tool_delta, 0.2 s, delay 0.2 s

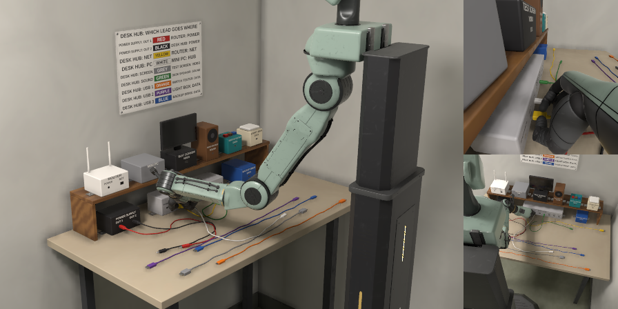R -200 955 2238, -31 83 47, 79 -6 61, 2, tips 20 41 129, 24 69 132, 8 54 76, -14 51 67. Base. Camera 1760, 0 32 95, 100 0 0

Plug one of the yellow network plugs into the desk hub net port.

R508496505499500502498t506522488i505478486m500499501r500500500 B500500500
